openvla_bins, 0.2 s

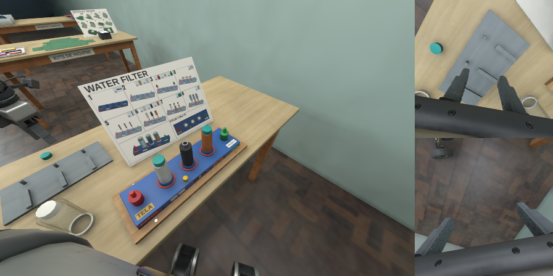R 491 101 231, 0 69 72, 17 -71 68, 110. L -504 -2 442, 1 70 71, 95 23 -24, 50. Base. Head 15 46. Camera 464, 0 -70 -72

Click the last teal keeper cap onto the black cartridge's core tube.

128 128 128 128 128 128 255 93 139 150 129 120 120 117 128 128 128 128 128
